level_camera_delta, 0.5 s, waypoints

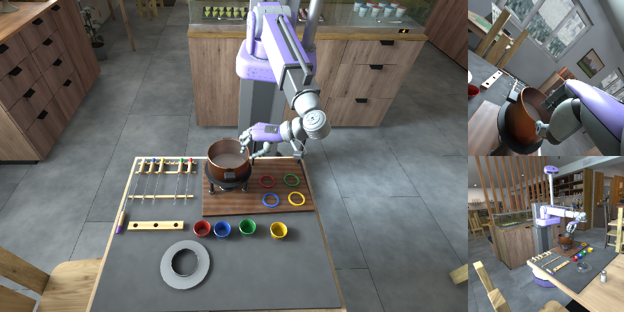R 65 607 601, -37 92 12, -90 -38 19, 27, tips 15 27 122, 21 69 123, 4 69 123, -12 69 119, -27 74 108. Base. Camera 841, 2 72 69, 100 -3 0

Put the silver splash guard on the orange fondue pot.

R500494500500500500511t500491502i500510500m500506501r500496499l500497500 B500500500
